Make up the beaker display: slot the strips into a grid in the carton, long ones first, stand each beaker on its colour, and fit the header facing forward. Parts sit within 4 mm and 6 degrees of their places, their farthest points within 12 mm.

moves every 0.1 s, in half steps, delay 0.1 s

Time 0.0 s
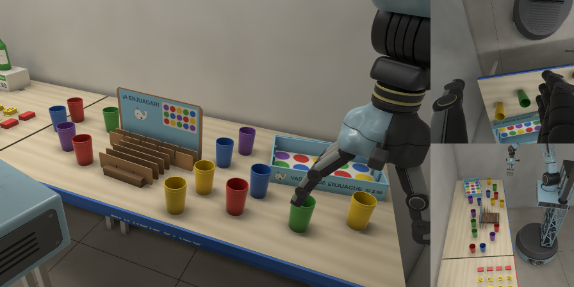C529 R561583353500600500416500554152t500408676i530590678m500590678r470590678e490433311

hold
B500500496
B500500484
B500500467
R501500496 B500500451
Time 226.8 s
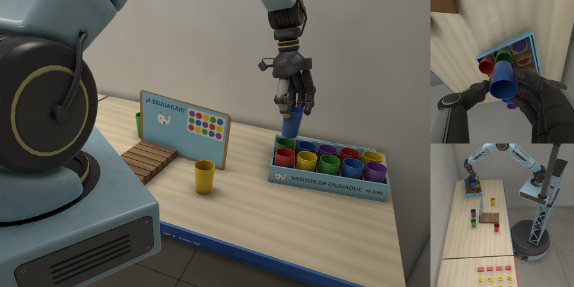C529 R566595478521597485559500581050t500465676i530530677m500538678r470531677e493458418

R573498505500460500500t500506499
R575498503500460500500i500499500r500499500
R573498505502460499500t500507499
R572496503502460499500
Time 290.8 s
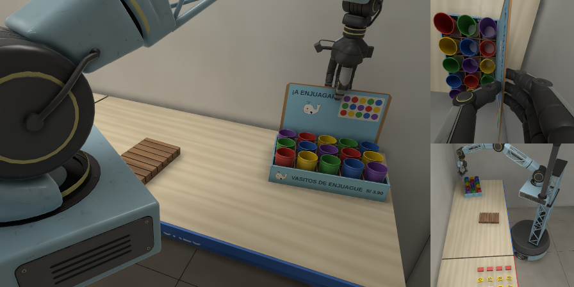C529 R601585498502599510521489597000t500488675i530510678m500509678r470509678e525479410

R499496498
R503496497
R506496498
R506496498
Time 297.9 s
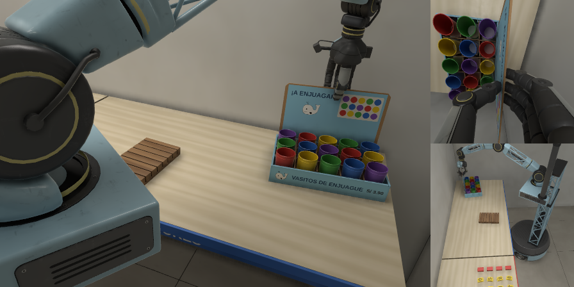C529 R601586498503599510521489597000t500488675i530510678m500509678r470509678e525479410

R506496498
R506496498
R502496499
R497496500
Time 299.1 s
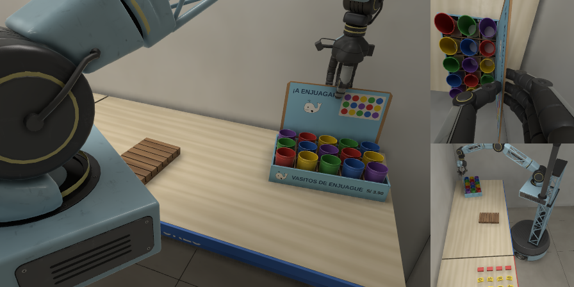C529 R602584498503599510521489597000t500488675i530510678m500509678r470509678e525479410

R496496501
hold
hold
hold
hold
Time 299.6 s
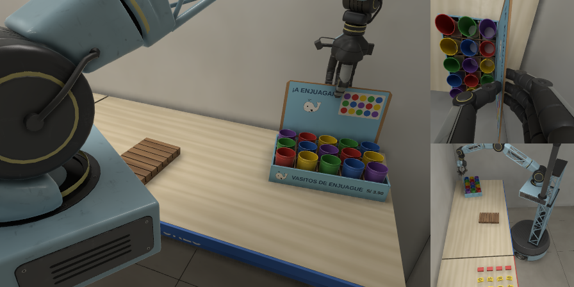C529 R601583498503599510521489597000t500488675i530510678m500509678r470509678e525479410

hold
R501492502
R501486504
R502486512
R501494514
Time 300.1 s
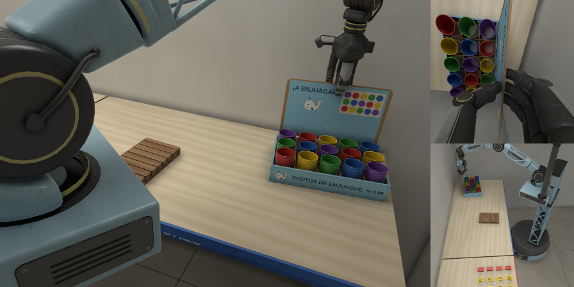C529 R601581499503599510521489597000t500488675i530510678m500509678r470509678e525479410

R503500510
hold
hold
R500496500
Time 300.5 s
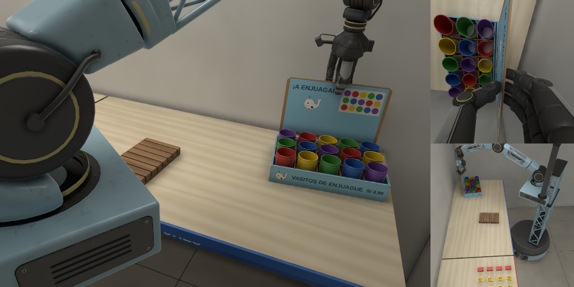C529 R602581501502599510521489597000t500488675i530510678m500509678r470509678e525481411

hold
R499500498
R501504494
R500506490500502500500
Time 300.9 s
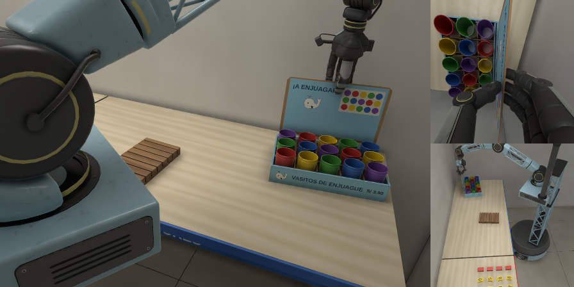C529 R602582500503599510521489597000t500488675i530510678m500509678r470509678e525481411

R500506490
R498506491
R499506493
R499510496r500493497
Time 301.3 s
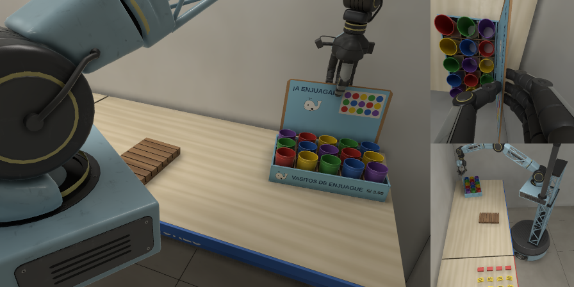C529 R601583499503599510522489597000t500488675i530510678m500509678r470509678e525479410

R499512496
R499512498
R500512500
R500510500
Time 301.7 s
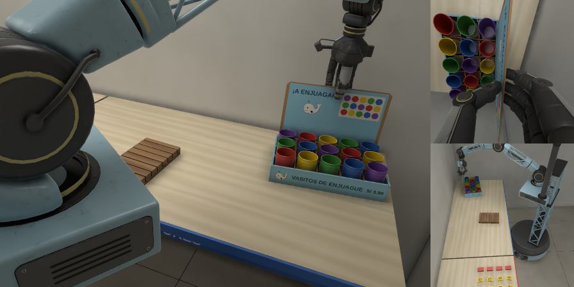C529 R601585498503599510522489597000t500488675i530510678m500509678r470509678e525480410

R500512500
R500512500
R500514500
R500512500
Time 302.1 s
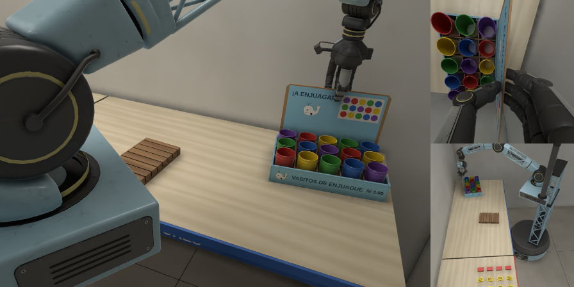C529 R601587498503599510522489597000t500488675i530510678m500509678r470509678e526481410

hold
hold
hold
R500512497
R501524494503500500500
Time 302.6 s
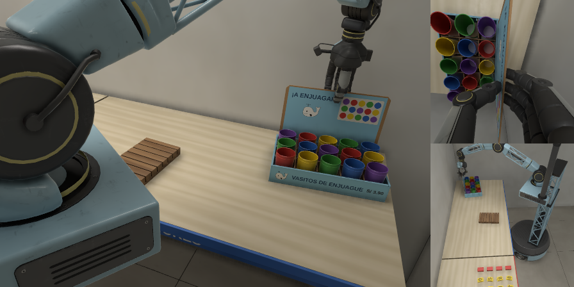C529 R601588498503599510522489597000t500488675i530510678m500509678r470509678e526481411

R502534493
R502538493503500500500
R501538494
R499534496
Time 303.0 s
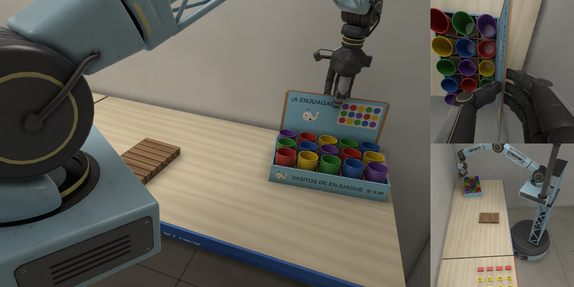C529 R601594497502599512522488597000t500488675i530510678m500509678r470509678e527482410

R500528497
R502524499
R502520499
R502518499
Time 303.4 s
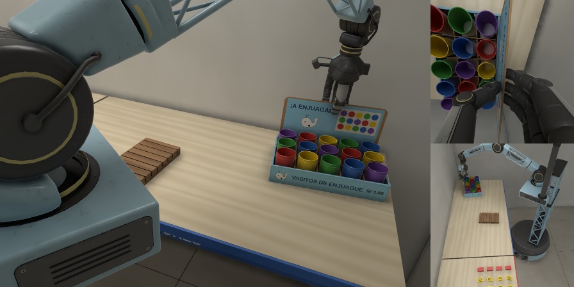C529 R601598497502599512522488597000t500488675i530510678m500509678r470509678e528484410

hold
R502514499500500500500
hold
hold
R500510500t500508497i500496499m500495499r500494498
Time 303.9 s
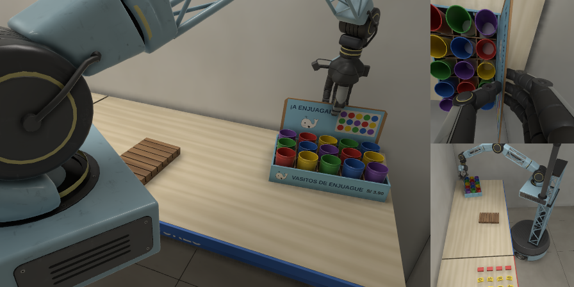C529 R601599497503599513522487597000t500489675i530510678m500510678r470509678e528484410

R500508500t500503499i500498499m500498499r500498499
Rt500499500i500501500m500500499r500501500
Rm500501500
R502506499t500499500i500501500r500501500
Rt500499500m500501500
Rt500497500i500503500m500503500r500503500
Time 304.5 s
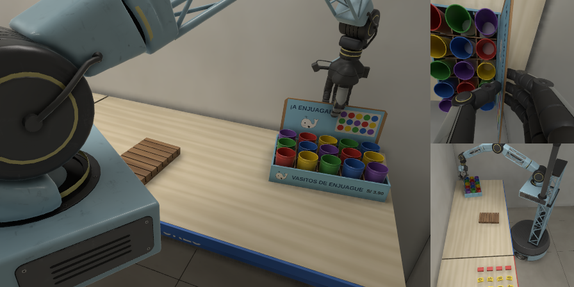C529 R602600497503599512522487597001t500487675i530512678m500511678r470511678e528485410

Rt500493500i500505500m500507500r500507500
Ri500505500m500506500
R500492500t500497500i500502500m500502500r500503500
R500476500t500496500i500504500m500503500r500504500
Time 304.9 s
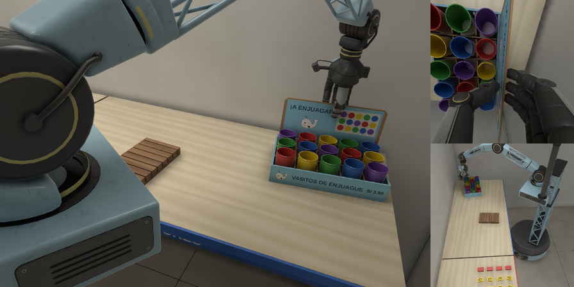C529 R602600497503599512522487597012t500481675i530516678m500517678r470516678e528485410

R500458500t500496501i500504500m500503500
R499444498t500495501i500505500m500505500r500505500
R499440498t500497500i500503500m500503500r500503500
R500438500t500495500i500505500m500505500r500505500
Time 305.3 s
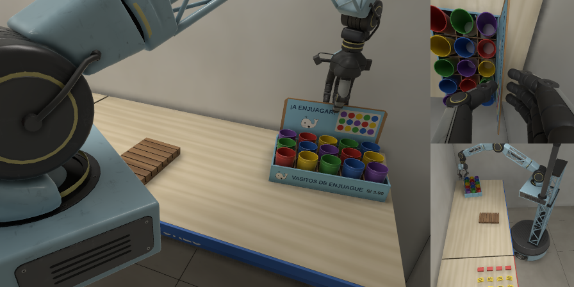C529 R602591497503599512522487597020t500477676i530521678m500521678r470521678e527480409

R500436500t500498500i500503500m500503500r500502500
R500436500t500495500i500505500m500505500r500505500
R500440500t500498500i500502500m500503500r500503500
R500448500t500495500i500505500m500505500r500505500
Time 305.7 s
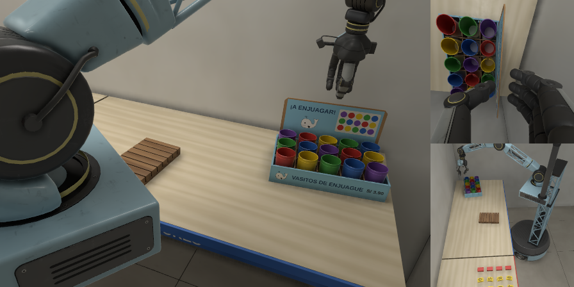C529 R602578497503599513522487597029t500473676i530525678m500525678r470525678e525474407

R500464500t500496500
R500480500
hold
hold
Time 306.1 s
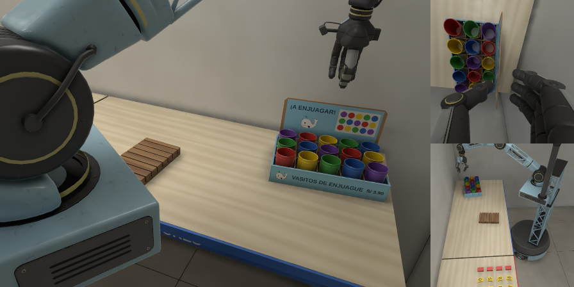C529 R602572497503599512522487597037t500469676i530529678m500529678r470529678e524473406

hold
hold
hold
hold
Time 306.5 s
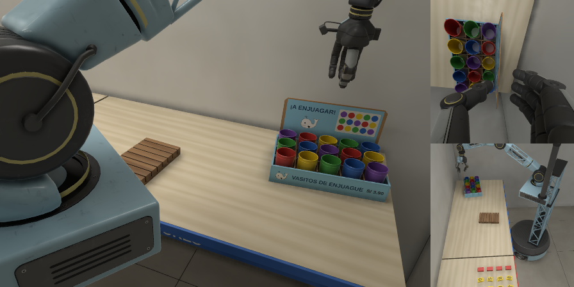C529 R602572497503599512522487597037t500469676i530530678m500529678r470529678e524473406

hold
hold
hold
hold
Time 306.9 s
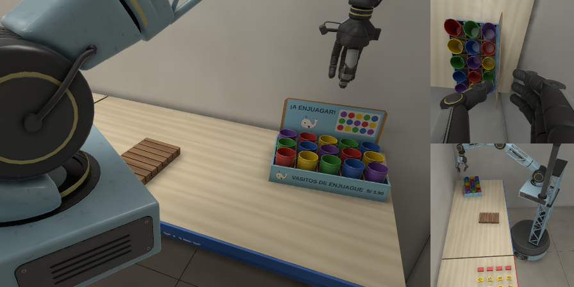C529 R602572497503599512522487597037t500469676i530530678m500529678r470529678e524473406

done
